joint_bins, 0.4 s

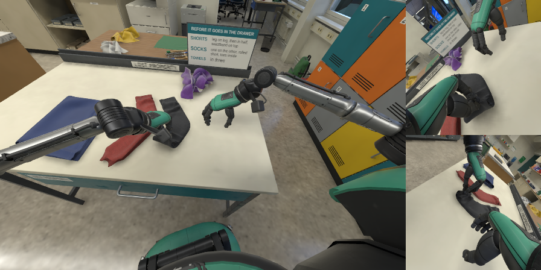R joints 62 70 -55 113 93 -60 -27, 478 -202 851, -1 -1 -100, 46 89 -1, 54, tips 15 12 125, 21 81 125, 4 81 125, -13 82 122, -27 83 110. L joints 77 41 -79 118 46 -61 41, 479 -8 832, 5 -5 -100, -77 64 -7, 0, tips 15 -40 125, 22 -53 126, 7 -48 124, -13 -47 121, -28 -49 109. Torso joints 189. Base. Head -17 41. Camera 162 -25 1227, 58 -22 -79, -29 -96 6

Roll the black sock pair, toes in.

128 128 128 128 128 128 128 142 128 128 128 128 128 128 128 128 128 128 128 128 128 128 128 146 98 128 89 171 92 107 0 128 128 128 128 128 128 128 128 128 128 128 128 128 128 128 128 128 128 128 128 128
